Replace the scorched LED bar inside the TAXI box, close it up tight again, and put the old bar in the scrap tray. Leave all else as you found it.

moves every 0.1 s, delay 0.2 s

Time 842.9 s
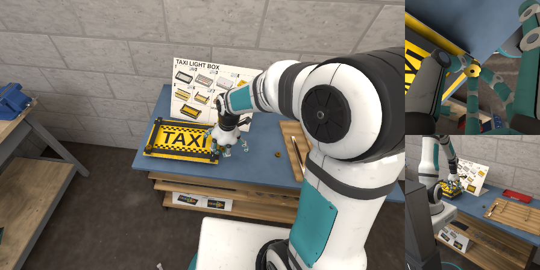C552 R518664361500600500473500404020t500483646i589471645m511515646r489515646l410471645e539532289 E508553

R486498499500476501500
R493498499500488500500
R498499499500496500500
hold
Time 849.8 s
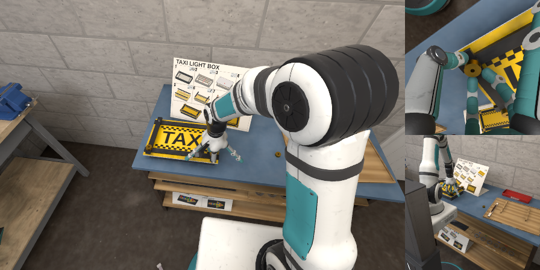C552 R511674361500600501486499599030t500477646i608465634m513519647r486519646l390464631e535536296 E508553

R500499499500446500500l498499498
R501499499501446500500l498499498
R501499499501447500500i503499497
R501499499501447499500
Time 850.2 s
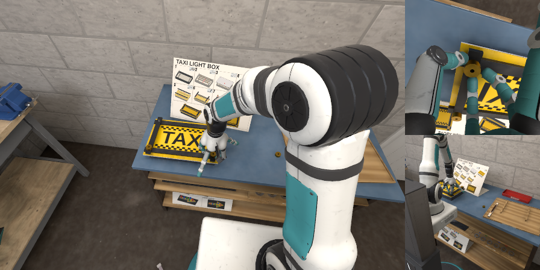C552 R511674361499600500420499559030t500477646i611465631m513519647r486519646l392464634e535536296 E508553

R501499499500446499500
R501499499500446500500
R501499499500447500500
R501499499501447500500
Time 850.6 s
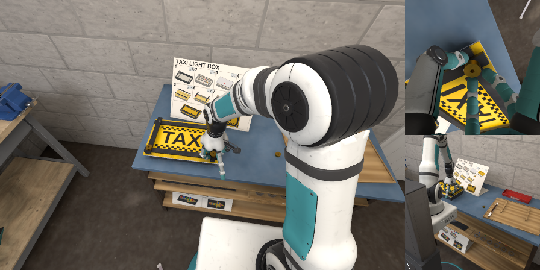C552 R511674361500600500401500484030t500477646i612464630m513519647r486519646l392464634e535536296 E508553

R500499499501447500500
R501499499500447500500
R501499499500446500500
R501499499500446500500
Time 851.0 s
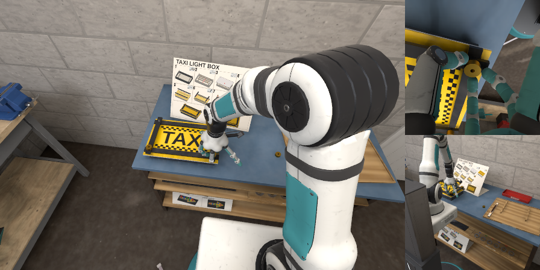C552 R511674361500600500442500419030t500477646i612464629m513519647r486519646l392464634e535536296 E508553

R501499498501447500500
R501499498501461500500
R501499499500482500500
R501499499500495500500
